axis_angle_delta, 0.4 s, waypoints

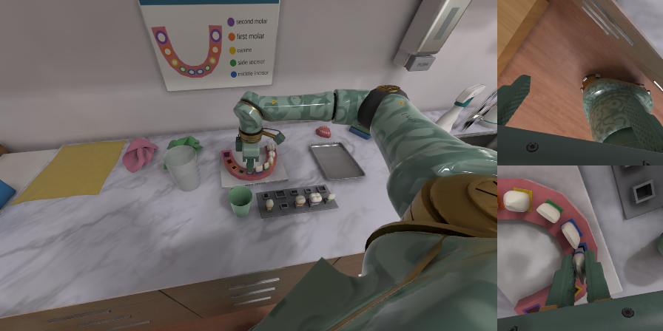R 500 -324 65, 1 0 -100, -79 62 -1, 13. L 406 336 56, 0 0 -100, 0 -100 0, 110. Base. Head -38 45. Camera 159 -50 507, 56 -43 -71, -61 -79 0

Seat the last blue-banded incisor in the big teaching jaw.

right position: 0.0 0.1 -0.5; rotation: 0.14 -0.14 0.98 0.1; gripper: 0.8
left position: 0.0 0.0 0.0
head: 0.1 0.0
